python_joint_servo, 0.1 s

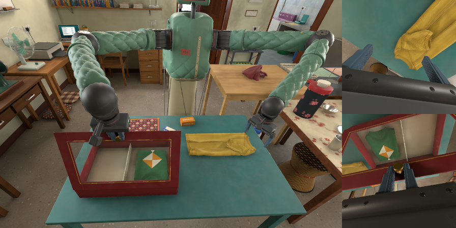R joints 102 42 -102 70 -73 102 -152, 909 -380 369, -25 0 -97, 0 -100 0, 21. L joints 108 49 -125 106 96 -66 -9, 756 286 182, 0 0 -100, -88 -48 0, 110. Torso joints 727. Base. Camera 1324 -220 813, -77 6 -63, 5 100 3
right.servo_j([1.785, 0.732, -1.786, 1.228, -1.283, 1.777, -2.654])
right.gripper.move(0.021)
left.servo_j([1.887, 0.852, -2.186, 1.857, 1.668, -1.150, -0.150])
left.gripper.move(0.110)
torso.move(0.727)
base.move(0.000, 0.000, 0.000)

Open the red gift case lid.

right.servo_j([1.769, 0.665, -1.778, 1.097, -1.294, 1.785, -2.715])
right.gripper.move(0.000)
